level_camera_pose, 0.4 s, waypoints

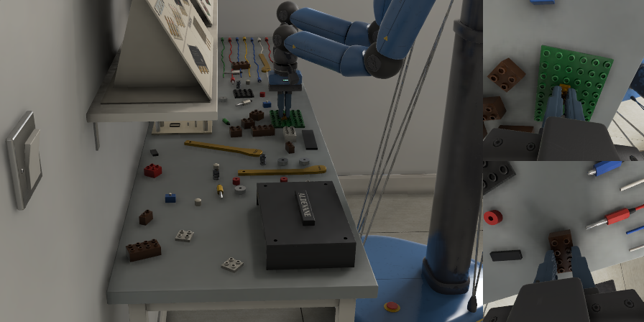R 148 692 2129, 0 100 0, 16 0 99, 24. L 123 700 1846, 0 100 0, 100 0 3, 8. Base. Camera 1505, 0 42 91, 100 1 0
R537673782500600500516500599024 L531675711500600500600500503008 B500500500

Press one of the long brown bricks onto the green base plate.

R537673782500600500516500599014 L531675712500600500600500502023
